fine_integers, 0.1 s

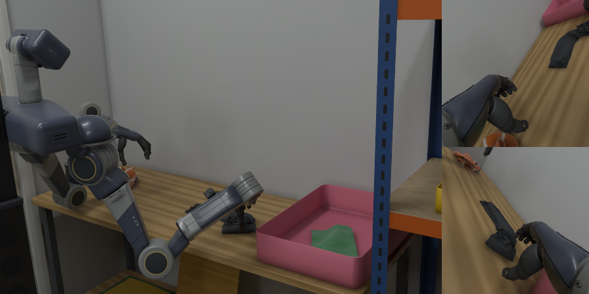R 488 -325 874, 23 24 -94, 64 70 33, 73, tips 15 3 124, 21 91 125, 4 91 125, -13 91 122, -28 93 108. L 467 186 963, 12 -6 -99, -90 41 -14, 70, tips 15 -4 124, 21 -89 125, 4 -89 125, -13 -90 122, -28 -91 108. Base. Camera -558 -1391 1522, 65 71 -28, 73 -69 -5
48759,-32534,87407,10785,27758,4749,7296,1495,291,12436,2081,9056,12527,385,9120,12510,-1302,9072,12182,-2797,9284,10795,46669,18638,96303,-16519,25792,-1784,6986,1494,-445,12418,2099,-8925,12502,423,-8937,12501,-1251,-8987,12160,-2767,-9123,10815,0,0,0

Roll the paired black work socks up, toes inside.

49256,-31777,86627,10951,27795,4609,6828,1495,692,12436,2080,8556,12527,385,8720,12510,-1202,8672,12182,-2797,8884,10895,46644,18636,96310,-16519,25790,-1787,6983,1500,-415,12422,2097,-8974,12485,412,-9006,12506,-1247,-8991,12156,-2758,-9129,10812,4,1,-1
